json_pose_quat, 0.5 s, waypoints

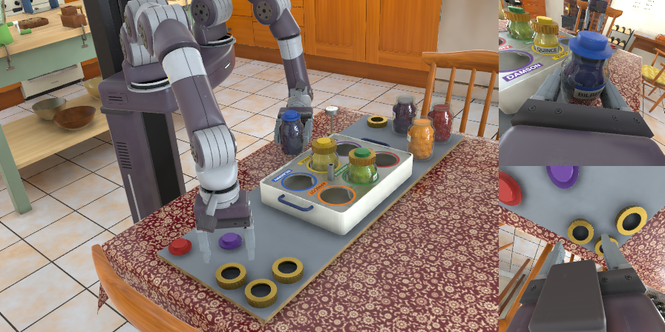R 432 -568 81, 0 1 -100, 93 38 0, 72. L 392 -73 77, 17 -97 -17, -98 -18 0, 70. Base. Camera 796 -1200 660, -38 79 -48, 92 38 -10
{"right": {"position": [0.432, -0.568, 0.081], "rotation": [0.003, -0.559, -0.829, -0.001], "gripper": 0.072}, "left": {"position": [0.392, -0.073, 0.077], "rotation": [0.411, 0.587, -0.493, 0.494], "gripper": 0.070}, "base": [0.000, 0.000, 0.000]}

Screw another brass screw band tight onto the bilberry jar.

{"right": {"position": [0.429, -0.566, 0.027], "rotation": [0.004, -0.555, -0.832, -0.001]}, "left": {"position": [0.392, -0.073, 0.078], "rotation": [0.412, 0.586, -0.492, 0.495], "gripper": 0.058}}
